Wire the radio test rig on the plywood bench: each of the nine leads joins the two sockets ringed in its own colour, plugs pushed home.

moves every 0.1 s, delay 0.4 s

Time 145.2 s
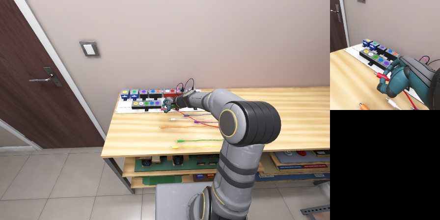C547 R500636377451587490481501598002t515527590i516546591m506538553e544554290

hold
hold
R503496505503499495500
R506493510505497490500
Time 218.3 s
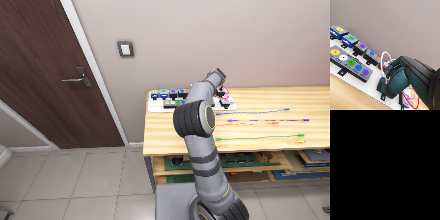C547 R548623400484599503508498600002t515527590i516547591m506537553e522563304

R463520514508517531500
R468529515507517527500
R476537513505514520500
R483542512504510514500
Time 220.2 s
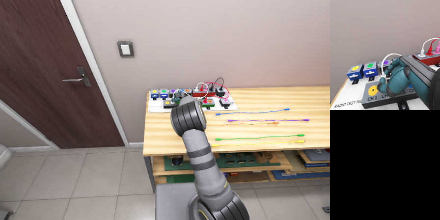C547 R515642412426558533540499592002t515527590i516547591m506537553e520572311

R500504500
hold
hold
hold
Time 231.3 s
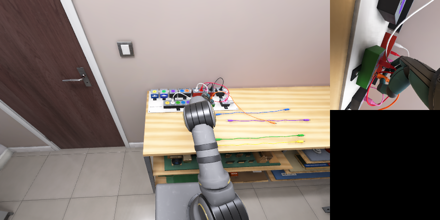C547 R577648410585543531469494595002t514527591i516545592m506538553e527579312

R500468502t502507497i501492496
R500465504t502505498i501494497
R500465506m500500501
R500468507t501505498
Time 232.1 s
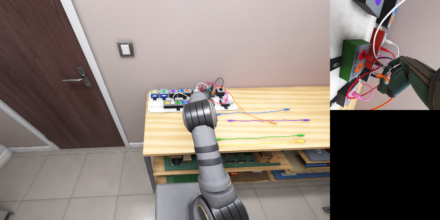C547 R580634416585543530469494595002t514527591i517545593m506538553e528572314

hold
hold
R501502501
R501509502
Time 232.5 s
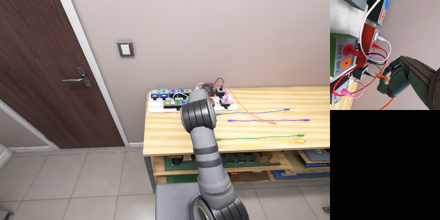C547 R580627417585543530469494595002t514527591i516545593m506538554e527570312

R501519504
R500527505
R500532505
R500534503
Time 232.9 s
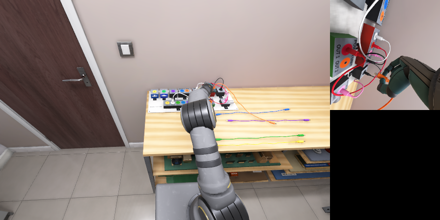C547 R580627418585543530469494595002t514527591i516545593m506538554e527570312

R500533501
R501527497
R501520494
R501512489e506497499
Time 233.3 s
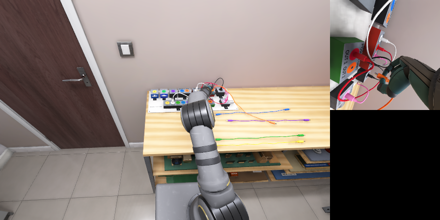C547 R580635419585543530469494595002t514527591i516545593m506538554e528575316

R501505487
R501502489
hold
hold
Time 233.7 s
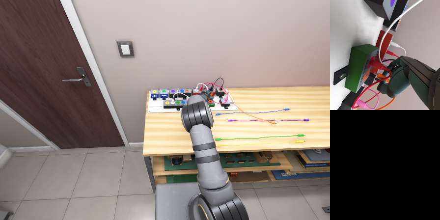C547 R580643418585543530469494595002t514527591i516545593m506538554e528578318

hold
hold
hold
hold
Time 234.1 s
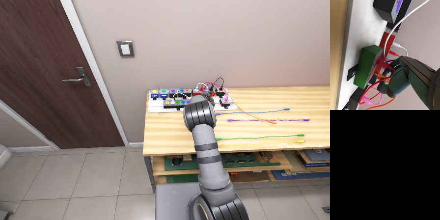C547 R580644415585543530469494595002t514527591i516545593m506538554e530576317

R500501499501500497500
R500502499501500494500
R499504499502500494500
R500506499
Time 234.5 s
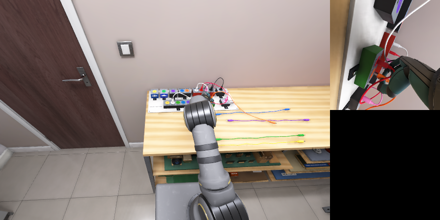C547 R580644415585543530469494595002t514527591i516545593m506538554e530576317

hold
R500504500t501507497i501493496
Rm500500499
Rt501508497i501492495
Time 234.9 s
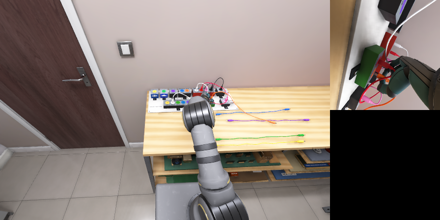C547 R580644415587539531469494595002t514527591i516545593m506538554e529577317

Rt502509496i502491494
Rt502510496i502490494
Rt503512494i503488492
Rt503519489i504482486m500500501
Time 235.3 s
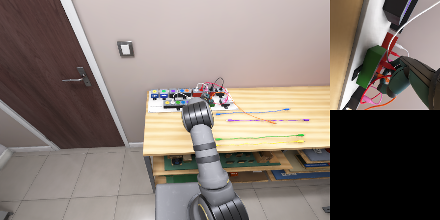C547 R577648410587538531469494595002t514527591i516545593m506538554e525580313

R501502500t505525483i506477479
R501505500
R501509500m500500499
R500512501t504525483
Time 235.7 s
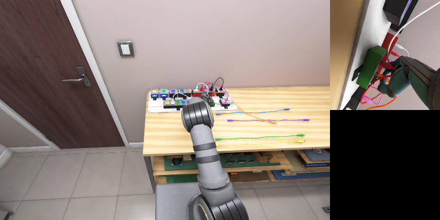C547 R576648410587538531469494595002t514527591i516545593m505538553e525580313

R500513501t504526482
R500512501499500500500
hold
Ri507476477
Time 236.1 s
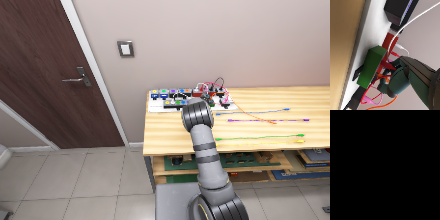C547 R577648410587537531469493595001t514527591i516545593m505538553e526580313

hold
hold
hold
hold
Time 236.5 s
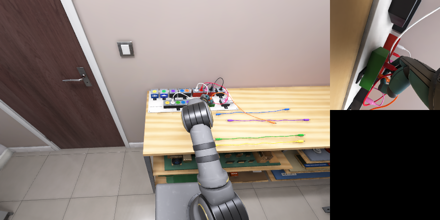C547 R577650410587538532469493595001t513528591i516545593m505537552e526582314

R500503500t505523485i505479481m500500502
R499498500t503511495i502493492m500499504
R494490498t501494500i499512498m500499508
R487481495t501487500i498520498m500499506
R480467493t500484500i498521499m501500505
R480456492500499499500t499488501i498512500m501501506
R499446492500494501500t499495499i499503500
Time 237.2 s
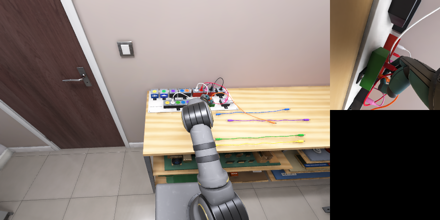C547 R576650410587538531469494595001t513528591i516545593m505537553e526581314

R523443492499490504500t500499499m500500502
R553451492499488507500t500501499
R574464490498490509500
R587480485497496511500
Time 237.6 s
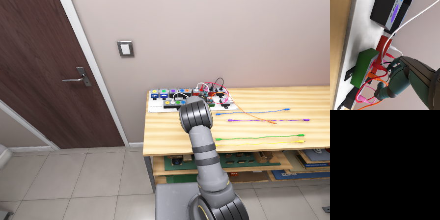C547 R575639413587538531468494595025t514514591i513566591m505536561e526573314

R591491481496504512500
R591502476496512513500
R589510472496520513500
R586519469496526514500
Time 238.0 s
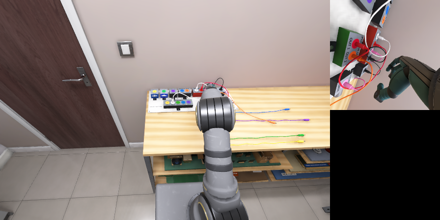C547 R582627406581543540459493591025t513513590i513565591m506536563e535564301

R583525466496530514500
R578529464496533514500
R573531462496535514500
R567532462497535513500
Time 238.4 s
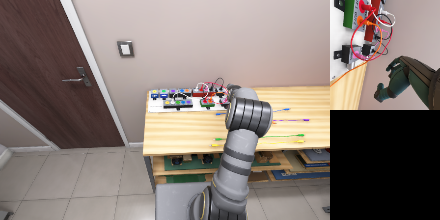C547 R610627400577555531468492594025t513514590i513565591m505536563e552564299

R561532463498535512500
R553533468498530510500
R544535473498524508500
R533533481499515505500
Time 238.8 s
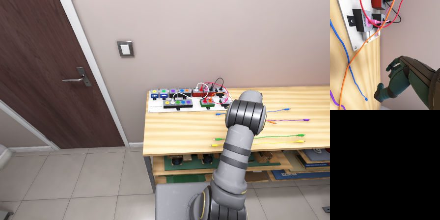C547 R638633393573568503502494600025t513514590i513565591m505536563e558569311

R523529486
R513520492500504501500
hold
hold
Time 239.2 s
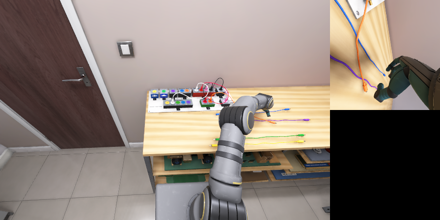C547 R655644381561576478536499593025t513514590i513565591m505536563e561584319

hold
hold
R504505498t500502500i500497500
R507511496t501504500i501495500
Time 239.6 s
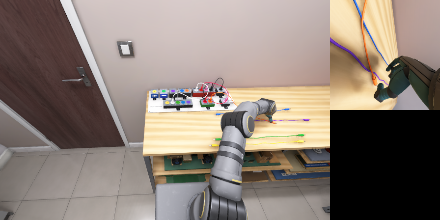C547 R656654380557578474542500591025t513514590i513565591m505536563e560593321

R510515495501501501500
R511516495i501495500
R510514495t500502500i500495500
R508511496i500495500
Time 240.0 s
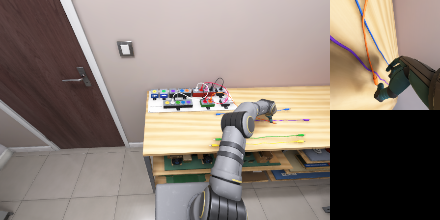C547 R662652377557578473543500590023t513514590i513564591m505536563e566591320

R505508497500500501500t500503500i500495500
R504505498t501504500i501495500
R503504499t501504500i501495500
R502503499t501504500i501495500
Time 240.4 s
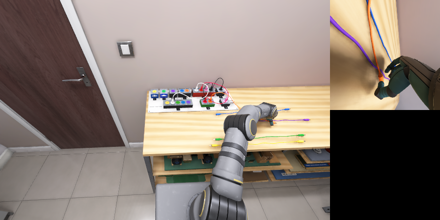C547 R660659378556578473543500590016t514518590i514558591m505536563e564596321

Rt500504500i500495500
Ri500495500
Rt500503500i501495500
Rt500504500i500500499
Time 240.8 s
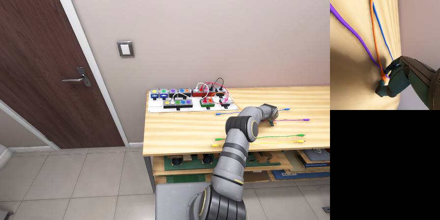C547 R661661377556579474543500590010t514522590i515552591m506536563e566598320

Ri500501500
Rt500503500
Rt500504500
Rt500501500
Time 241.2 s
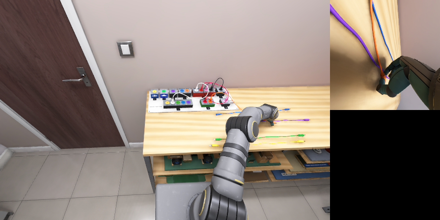C547 R666658376556579474543500590005t515526591i515550592m506536563e571595319

Rt500502499i500497499m500500499
R501501499t501506496i501493497m500500498
Rt501510495i502489495m500500497
Rt501509495
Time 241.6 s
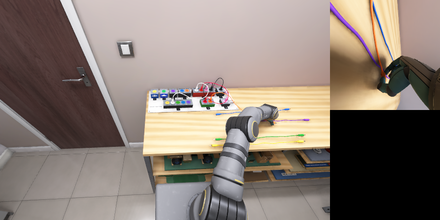C547 R663661371556579474543500590002t514529591i515551591m506536563e568598314

Rm500500497
Rt501510495m500500497
hold
Rm500500497
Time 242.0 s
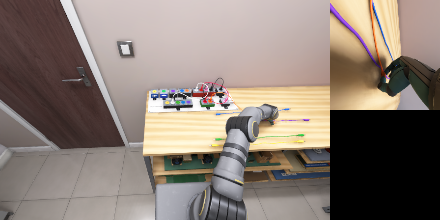C547 R666659375556579473543500590001t515530590i515550591m506536560e571595319

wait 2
R500493499t501509495m500500498
R500485499
R500474499i502491495m500501498
R500466500t501506497i501494497
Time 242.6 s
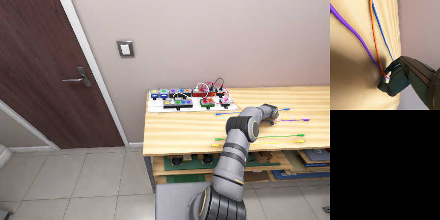C547 R666658375556579473543500590001t515530590i515550592m506537555e571595319

R500466500t501503498i501496498
R500471500
R500481500t500503498m500500501
hold
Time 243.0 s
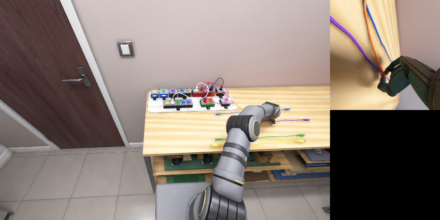C547 R661656377556579474543500590001t515530590i515550592m506537553e566596320

R500495500
hold
hold
hold
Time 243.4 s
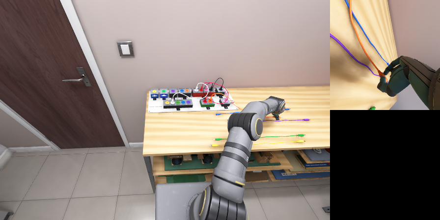C547 R661648377556579474543500590001t515530590i516549592m506537553e565591319

R499491500e496498501
R497482501501501500500
R488474505502504502500
R476471511503507504500
R459475519505513507500
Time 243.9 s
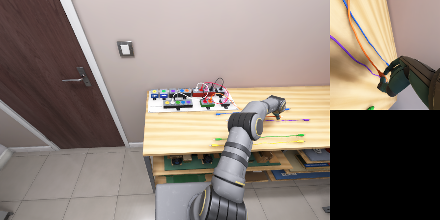C547 R661647377556579473543500590001t515530590i516549592m506537554e565591318

R442479527508517509500
R430482533511519512500
R424481536513519514500
R423479538515517516500
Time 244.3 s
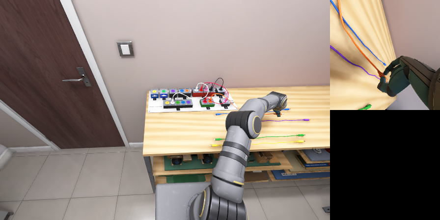C547 R658641378554580473546499589001t515529590i516549592m506537554e562589319

R423477539517515517500m500500501
R423477540519512518500
R423478541521509519500t500505498i500495498m499500500
R423481541522506520500m500500499
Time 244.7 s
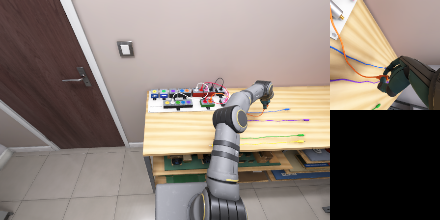C547 R644633385539588473562497579001t515529590i516549592m506537554e556585321

R423485542523503521500e475487494
R423489542524500522500i501496498e476487493
R423493542525498523500t501504498e478487492
R423496541526496524500e482486491
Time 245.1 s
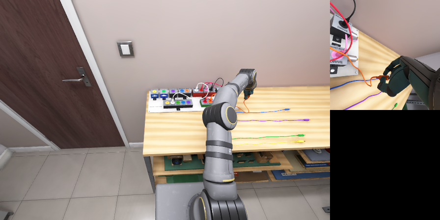C547 R620626398519597487573495568001t515529590i515549592m505537554e547582321

R423499539526494525500m500500501e487486490
R423502537526493527500t501505498i501495498
R423504535525491528500t500504499i500497499m500500499
R425506533524491528500t499499502i499500502m500499508
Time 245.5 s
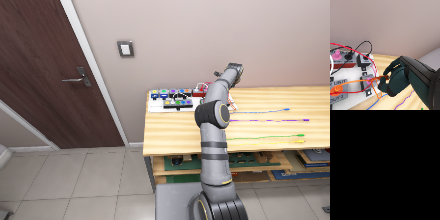C547 R595623412496599512575495566001t514529590i515549592m506537553e540578319

R428509531523490527500t499502502i500497502
R437516527520491523500i500497501
R449522524517493519500t500499500i500499500e525513509
R468522517511496513500t501504498i501496498
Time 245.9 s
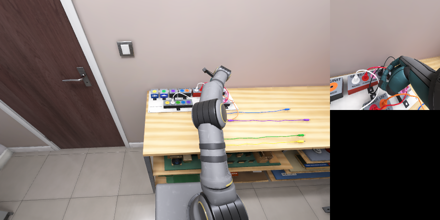C547 R570623425468588536571497570000t515534589i516545590m506537554e537573316

R484516510t501503498i501497498m500500498
Rt501506498i501495497m500500497
Rt500503499i500498498
R500500500m500500497
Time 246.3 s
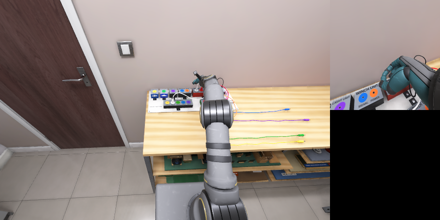C547 R548626434443566549564499577000t514534591i516544592m506536562e542574317

hold
hold
R501490500t500500499i500500499
R502482498500499500500t500492501i499508501m500500502
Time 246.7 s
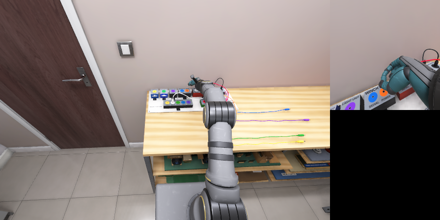C547 R544630436438560551563499577000t515535590i516543592m506536559e545577319

R505474491502494502500t499485501i498518501m500501503
R511473480504489503500t499482501i497520500
R520481466507481505500t499486499m499500503
R526490452508473506500t499491499
